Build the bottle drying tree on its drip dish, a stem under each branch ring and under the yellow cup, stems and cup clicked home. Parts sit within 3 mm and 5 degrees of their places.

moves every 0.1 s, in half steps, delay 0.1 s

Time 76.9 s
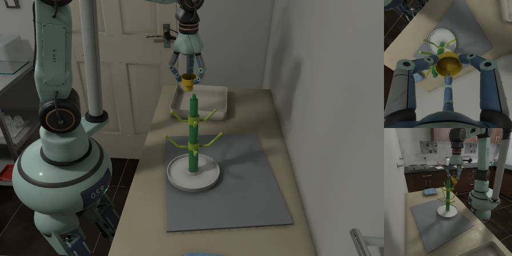C534 R502612490500600501595499532046t500470645i527516646m473517646e420538464

R516464439
R513480452
R509490469t500530485i462477474m538475474
R504496483
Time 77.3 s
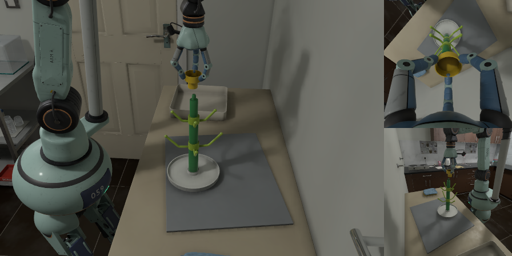C534 R505605477500600501595500532047t500470645i527516646m473517646e419538463

R502500491
hold
hold
hold
R500500500
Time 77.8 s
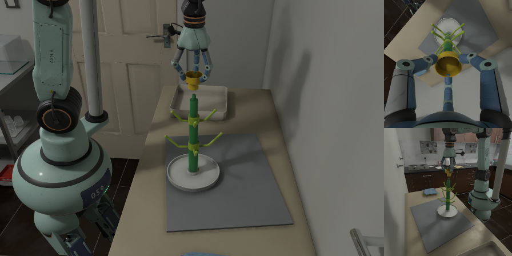C534 R506605476500600500595500532047t500469645i528516646m472517646e420538463

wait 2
R500508498501500496500
R501518498
R500522498499500496500
R500522498500500498500
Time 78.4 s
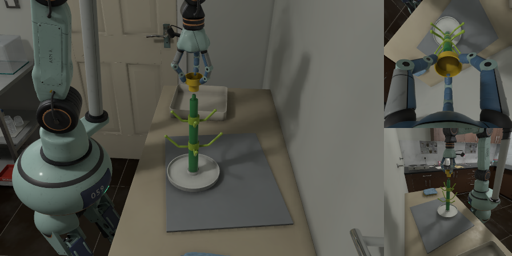C534 R506607475502600500595498532048t500469645i528516646m472517646e419538463

R500520500
R502520500
R500524500t500532485i461479475m538474474
R500526500
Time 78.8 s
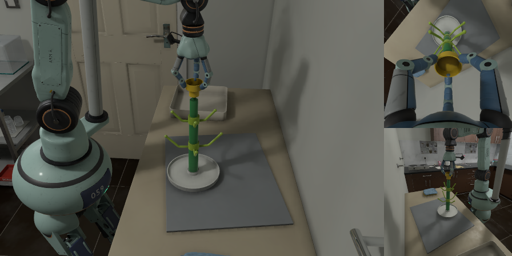C534 R506611475503600500595497532048t500469645i528516646m472517646e419538463

R500518500
hold
hold
hold
